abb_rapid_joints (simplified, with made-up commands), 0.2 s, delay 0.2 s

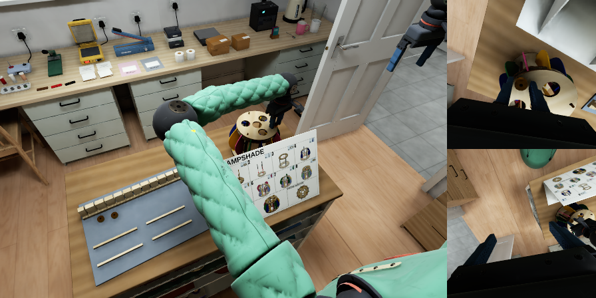R joints 144 63 -121 113 -63 98 -135, 630 -393 536, 0 0 -100, 0 100 0, 110. L joints 97 17 -104 89 96 -78 90, 810 -84 188, 0 0 -100, -34 94 0, 33. Torso joints 751. Base. Camera 107 410 970, 61 -22 -76, -31 -95 3
T_ROB_R: MoveAbsJ [144.2,63.3,-121.3,112.7,-62.8,98.4,-135.1], v10, fine, tool0;
T_ROB_R: g_MoveTo 110.0;
T_ROB_L: MoveAbsJ [96.6,17.1,-104.0,88.5,96.1,-77.8,89.9], v10, fine, tool0;
T_ROB_L: g_MoveTo 33.2;
Set_torso [750.9];
Set_base [0.0,0.0,0.0];

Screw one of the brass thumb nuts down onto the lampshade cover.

T_ROB_R: MoveAbsJ [144.1,63.3,-121.3,112.7,-62.9,98.4,-135.1], v10, fine, tool0;
T_ROB_L: MoveAbsJ [97.9,16.7,-105.8,88.5,97.6,-76.5,140.6], v40, fine, tool0;
Set_torso [752.0];
